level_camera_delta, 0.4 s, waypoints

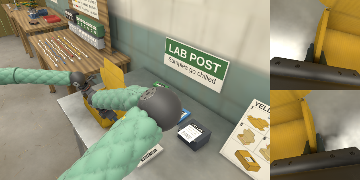R -122 763 773, 36 90 25, 58 0 -81, 9. L -262 764 967, 36 90 26, 59 1 -81, 9. Base. Camera 787, -1 59 81, 100 1 0

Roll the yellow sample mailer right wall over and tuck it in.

R503494504500500500524 L503484503500500499523 B500500500
